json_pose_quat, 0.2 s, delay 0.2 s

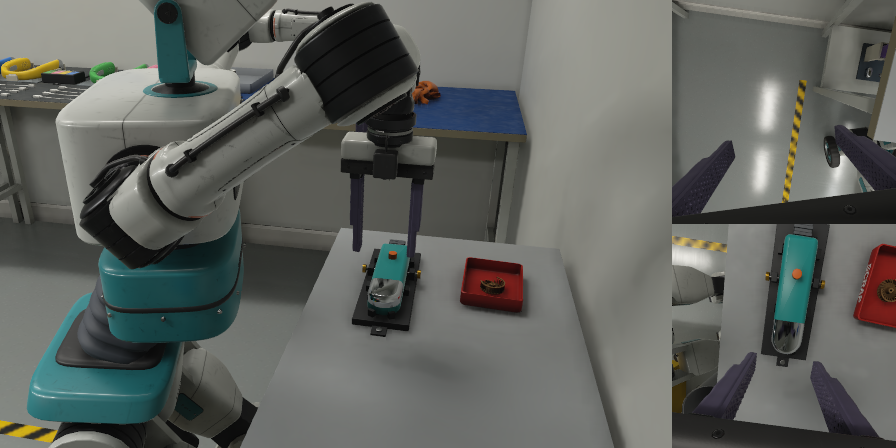R 360 -57 954, 0 1 -100, 96 -27 0, 70. L 387 454 940, 0 0 -100, 0 -100 0, 128. Base. Camera 224 -868 1373, 7 90 -43, 100 -7 1
{"right": {"position": [0.360, -0.057, 0.954], "rotation": [0.003, -0.798, -0.603, -0.002], "gripper": 0.070}, "left": {"position": [0.387, 0.454, 0.940], "rotation": [0.000, 1.000, 0.001, 0.000], "gripper": 0.128}, "base": [0.000, 0.000, 0.000]}

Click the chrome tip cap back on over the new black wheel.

{"right": {"position": [0.348, -0.084, 0.974], "rotation": [0.003, -0.797, -0.603, 0.000]}}
